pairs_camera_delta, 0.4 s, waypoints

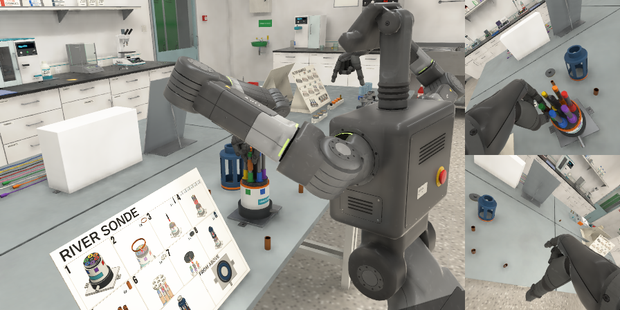R 421 -271 1396, 3 94 34, -69 -23 68, 72, tips 15 -12 123, 15 105 124, 6 44 74, -10 40 66, -22 39 60. L 53 12 1183, 12 87 48, 86 16 -49, 5, tips 15 -33 124, 15 -60 126, 7 -45 64, -10 -42 57, -22 -41 52. Base. Camera 626, -3 -94 -34

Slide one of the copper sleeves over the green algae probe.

R: position x=+0 y=+0 z=+0 grip=-1 thumb thumb_x=+0 thumb_y=+0 thumb_z=+0 index index_x=+0 index_y=+0 index_z=+1 middle middle_x=+0 middle_y=+0 middle_z=+0 ring ring_x=+0 ring_y=+0 ring_z=+0 little little_x=+0 little_y=+0 little_z=+0 | L: position x=+0 y=+0 z=+0 grip=+3 thumb thumb_x=+0 thumb_y=+3 thumb_z=+0 index index_x=+0 index_y=-2 index_z=+0 middle middle_x=+0 middle_y=+0 middle_z=+0 ring ring_x=+0 ring_y=+1 ring_z=+1 little little_x=+1 little_y=+1 little_z=+1 | base forward=+0 left=+0 turn_left=+0.0
